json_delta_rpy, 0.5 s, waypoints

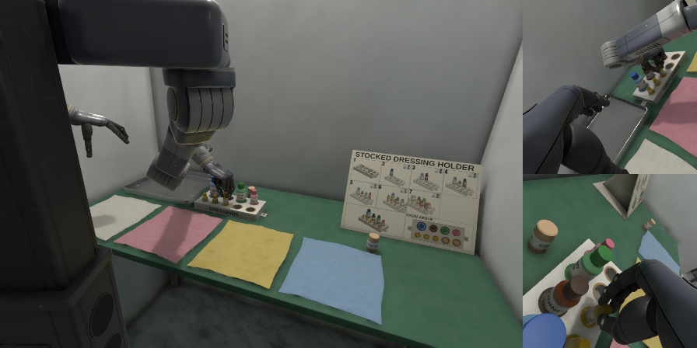R 533 -196 78, -9 -8 -99, -21 -97 10, 6, tips 15 35 124, 24 57 125, 6 56 125, -10 43 56, -22 42 51. L 432 174 288, 16 -21 -97, -60 76 -26, 96, tips 15 12 123, 21 -106 124, 4 -106 125, -13 -107 122, -28 -104 102. Base. Camera -436 -315 541, 93 -2 -36, -1 -100 3

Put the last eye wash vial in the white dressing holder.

{"right": {"position": {"x": -0.1, "y": 0.2, "z": -13.3}, "grip": 0.00, "thumb": {"thumb_x": 1.6, "thumb_y": 10.3, "thumb_z": -3.2}, "index": {"index_x": -1.1, "index_y": -7.4, "index_z": -2.5}, "middle": {"middle_x": -0.7, "middle_y": -3.6, "middle_z": -1.9}, "ring": {"ring_x": -0.3, "ring_y": -0.6, "ring_z": 0.5}, "little": {"little_x": 0.4, "little_y": 0.1, "little_z": 0.1}}, "left": {"position": {"x": 0.1, "y": 0.0, "z": 0.0}, "rotation": {"roll": 0.1, "pitch": 0.0, "yaw": 0.0}}, "base": {"forward": 0.0, "left": -0.1, "turn_left": 0.0}}
